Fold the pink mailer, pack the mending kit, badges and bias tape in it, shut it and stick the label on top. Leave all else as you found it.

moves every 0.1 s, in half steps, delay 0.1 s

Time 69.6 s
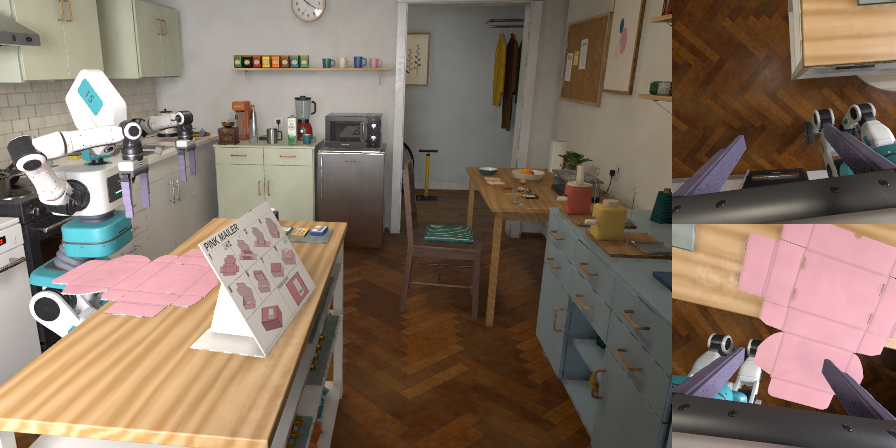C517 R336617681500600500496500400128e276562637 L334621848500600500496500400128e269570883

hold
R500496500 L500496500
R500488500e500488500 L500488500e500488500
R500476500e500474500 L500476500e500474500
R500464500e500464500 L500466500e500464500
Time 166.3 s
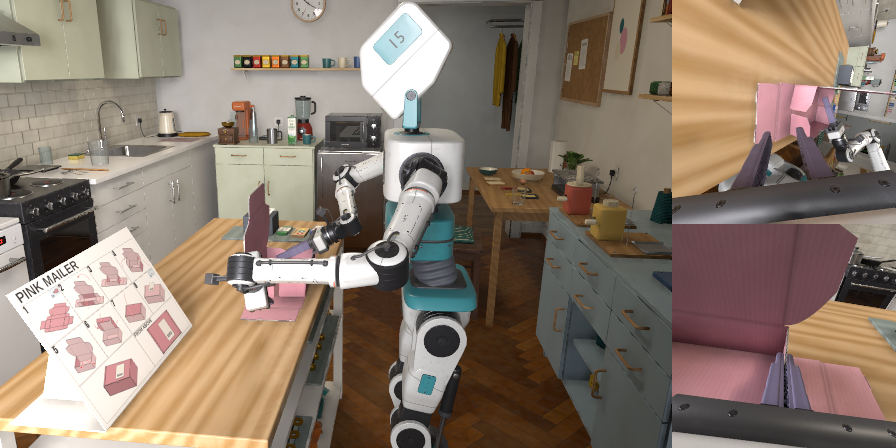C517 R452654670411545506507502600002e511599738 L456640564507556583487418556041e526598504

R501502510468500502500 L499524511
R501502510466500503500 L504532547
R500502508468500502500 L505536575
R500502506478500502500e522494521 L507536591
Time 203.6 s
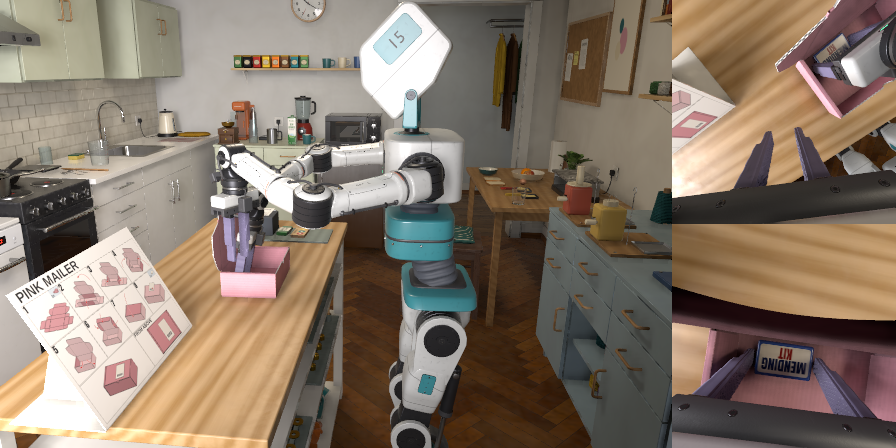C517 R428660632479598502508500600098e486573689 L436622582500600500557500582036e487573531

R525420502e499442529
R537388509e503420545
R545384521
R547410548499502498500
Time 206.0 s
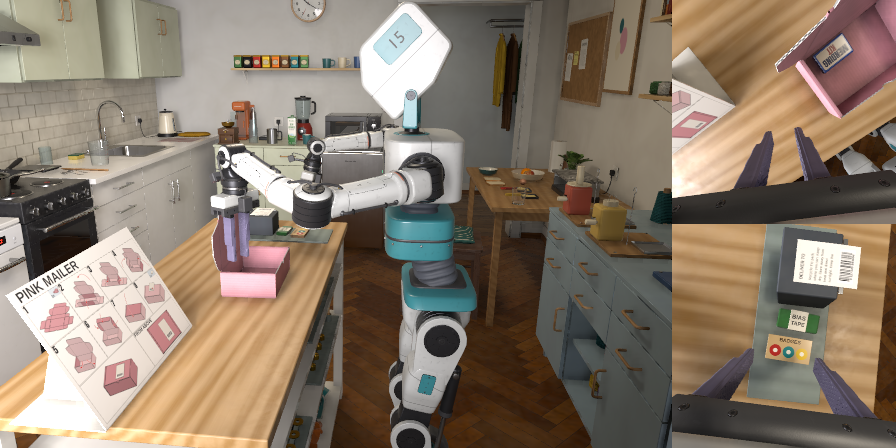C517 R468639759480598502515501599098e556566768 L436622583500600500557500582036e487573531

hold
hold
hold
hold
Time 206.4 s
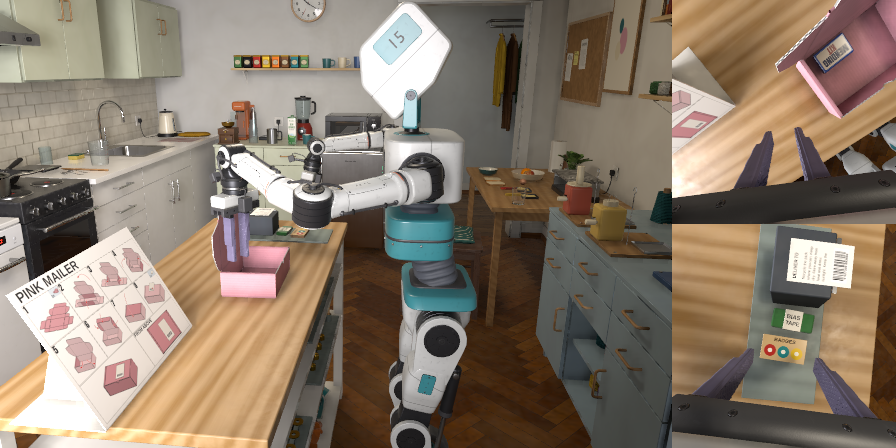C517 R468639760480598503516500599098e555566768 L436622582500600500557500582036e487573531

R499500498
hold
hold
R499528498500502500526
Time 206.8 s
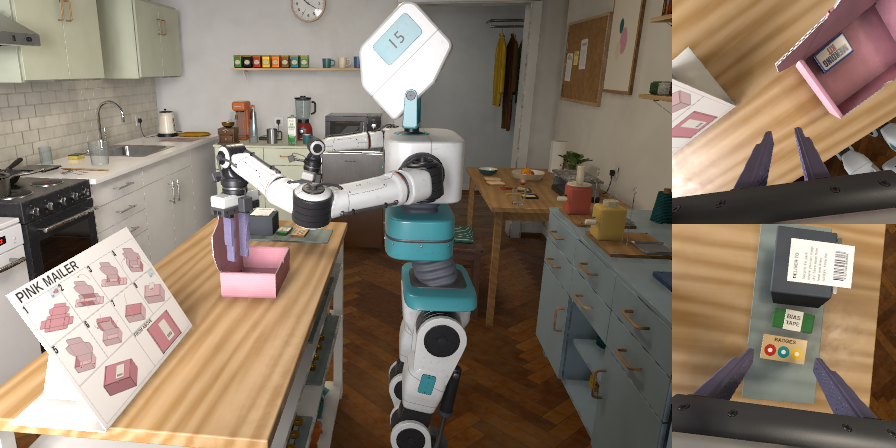C517 R468639759480598503516500599098e555566768 L436622582500600500557500582036e487573531

R499554498
R496562499e487500497
R494558500e483500496
R494546502e484502496
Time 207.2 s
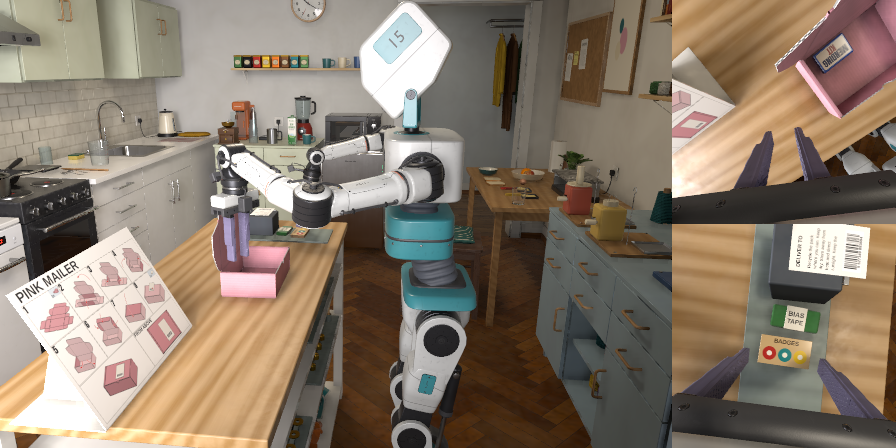C517 R467650759480598503517500599123e553566767 L436622582500600500557500582036e487573531

R494538502e486502495
R492528502
R494520502
R498510501
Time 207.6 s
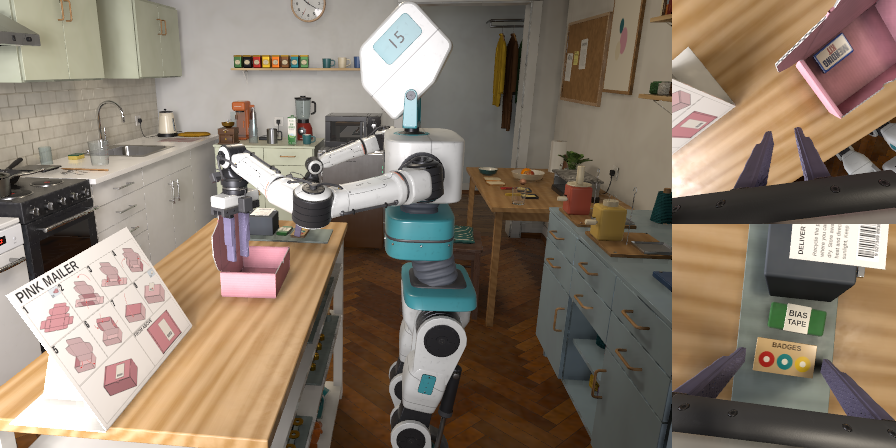C517 R466658759480598503517500599124e550567767 L436622582500600500557500582036e487573531

hold
R500500500
hold
R500500500500500500470
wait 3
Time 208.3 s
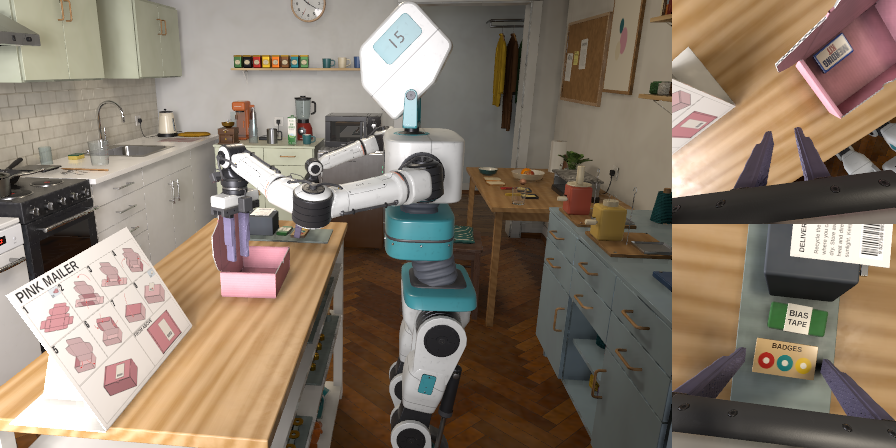C517 R465658759480598503517500599124e549567767 L436622582500600500557500582036e487573531

hold
hold
hold
hold
R505454478
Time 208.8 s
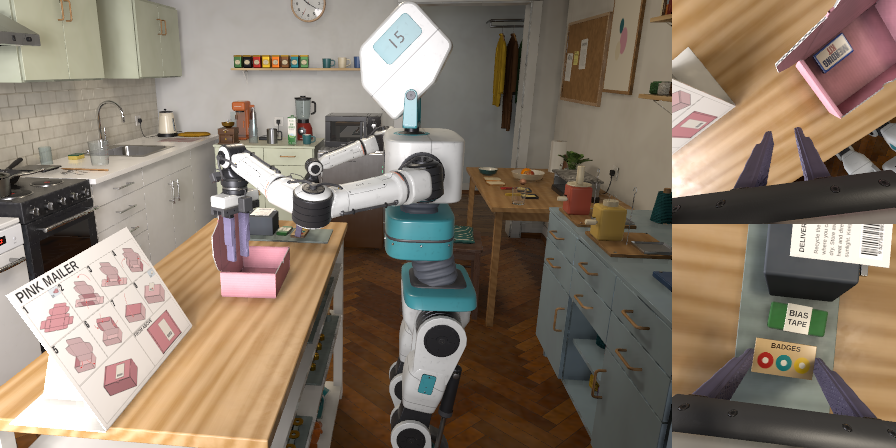C517 R465658759480598503517500599098e549567767 L436622582500600500557500582036e487573531

R506414453
R501424417500498500500
R492454389
R485470378499496498500e445476487
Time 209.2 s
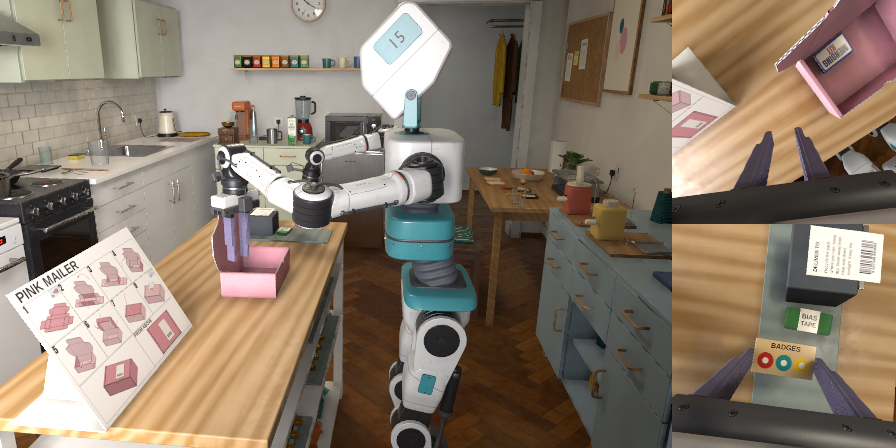C517 R466646749479598503516500599098e551565767 L436622582500600500557500582036e487573531

R484472374
R486472374500496500500
R488474375500496500500
R484476376498496501500e417472458
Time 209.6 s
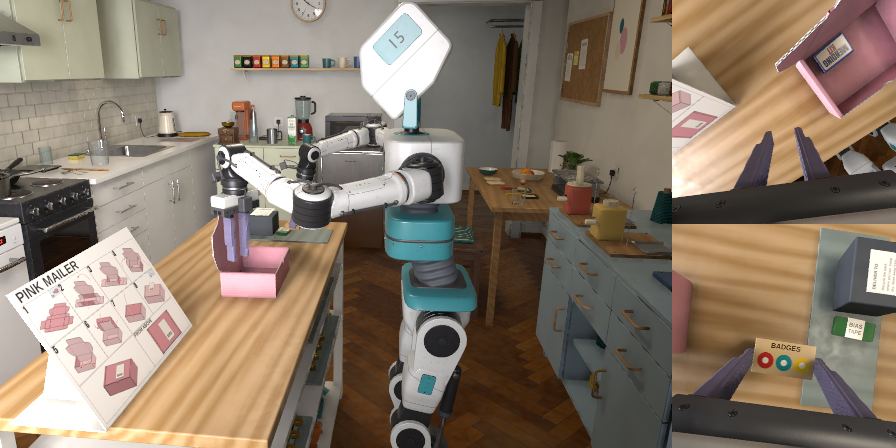C517 R463639721479598504514499599098e536560763 L436622582500600500557500582036e487573531

R480478377498496501500e414468448
R470484378498496501500
R462490378
R458496379498498501500
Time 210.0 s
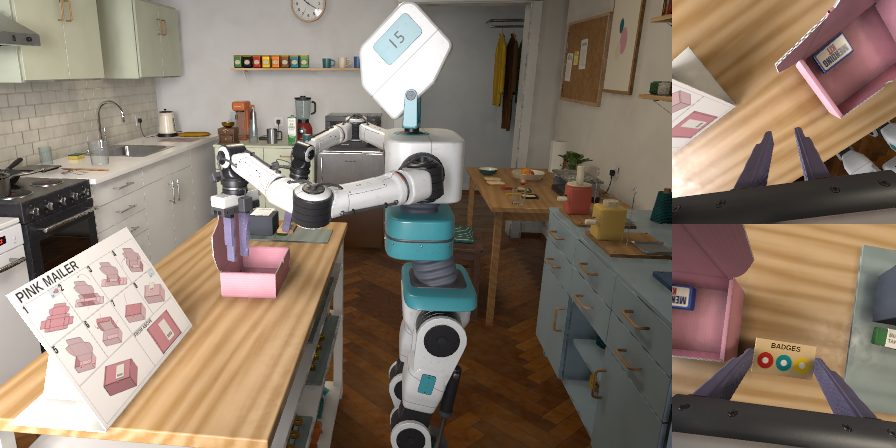C517 R457634691480598503511499599098e511554746 L436622582500600500557500582036e487573531

R457500381e420492405
R455500382498498501500e428494399
R453498382e437502394
R454500380499498502500e447508390
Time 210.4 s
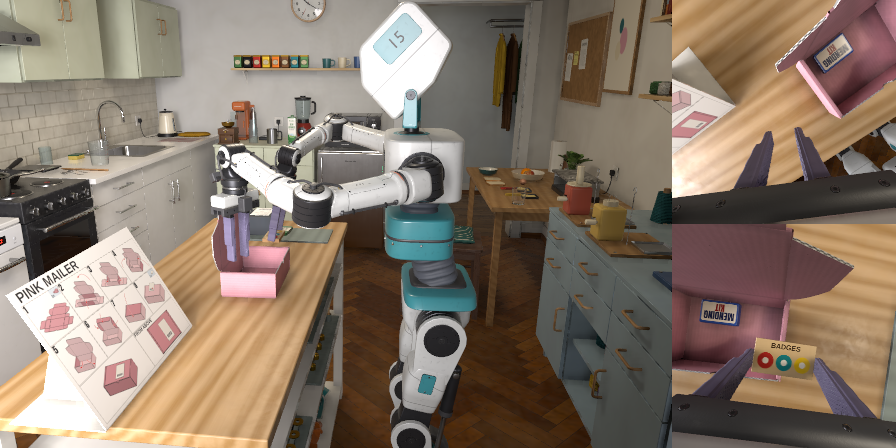C517 R449634667480598503510499599098e498553730 L436622582500600500557500582036e487573531

R453502382e456512387
R450510387499498502500e467520387
R447526398e478528392
R444562436499498502500
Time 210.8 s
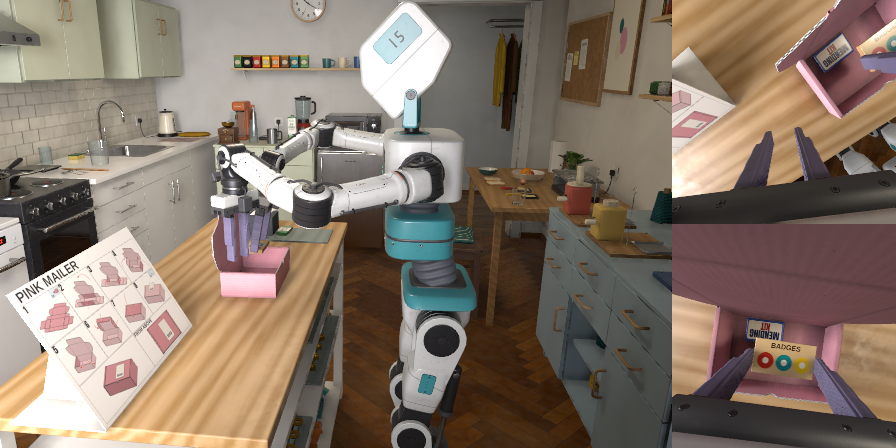C517 R439635641481598503510499600098e488556704 L436622582500600500557500582036e487573531

R449590478
R467586500
R485562506
R495532505
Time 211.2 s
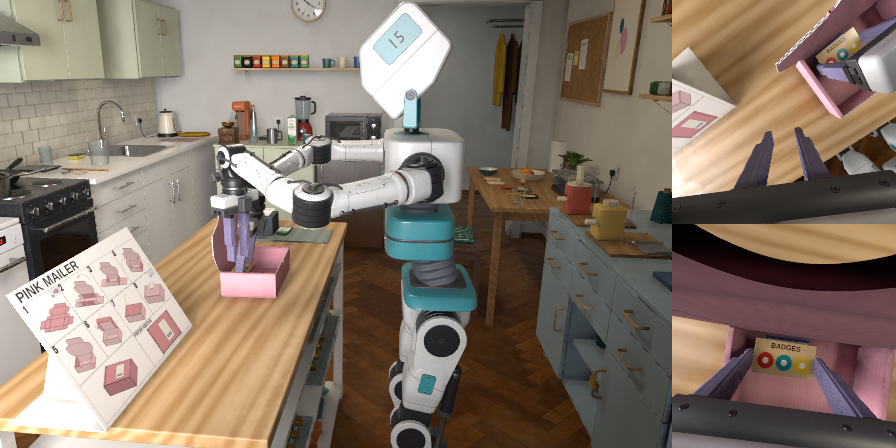C517 R429653632480598502509500600098e486569689 L436622582500600500557500582036e487573531

hold
hold
hold
hold
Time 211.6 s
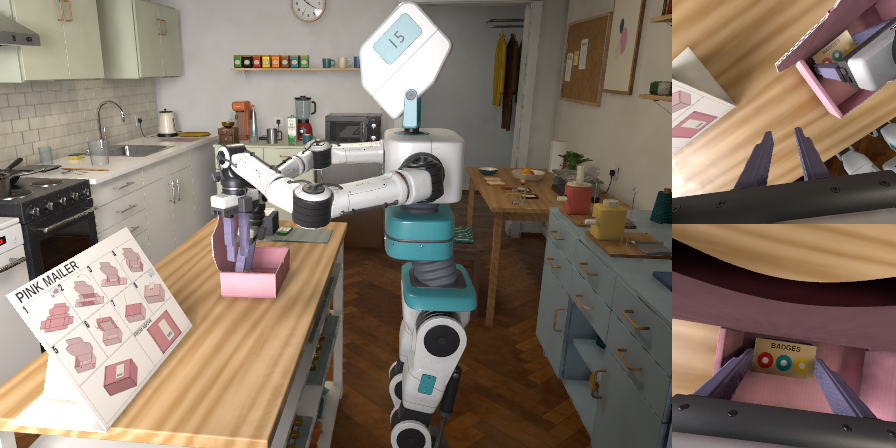C517 R429655632479598502509500600098e486570689 L436622582500600500557500582036e487573531

hold
hold
R499500502
hold
hold
hold
R500500500500500500510
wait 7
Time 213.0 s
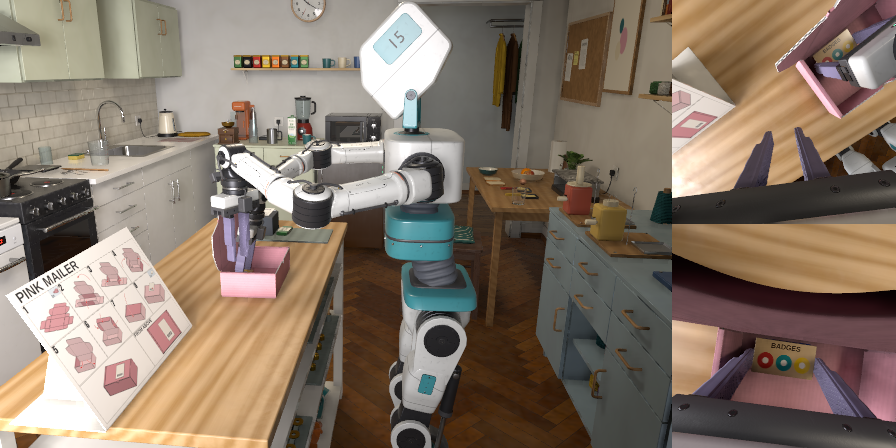C517 R428655632479598502509500600098e486570690 L436622582500600500557500582036e487573531

hold
hold
R511472501
R525422502e500446523
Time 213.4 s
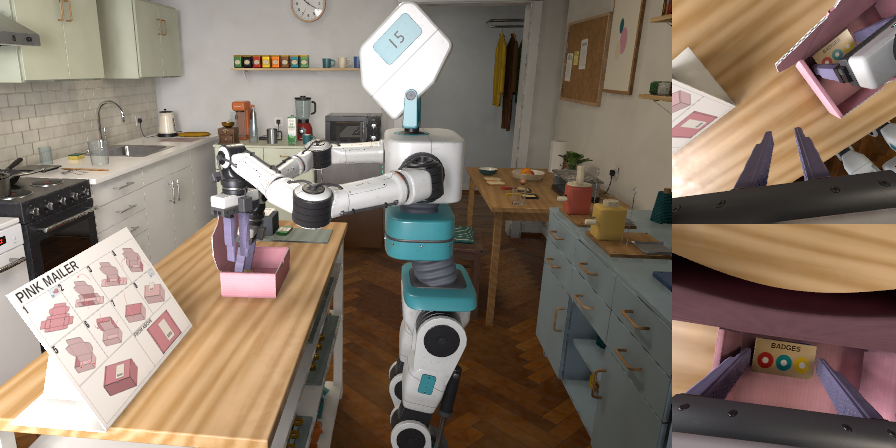C517 R428655632479598502509500600108e486570690 L436622582500600500557500582036e487573531

R535396516e505428544
R542400541e513430567
R538428573499502498500
R529466604499504498500
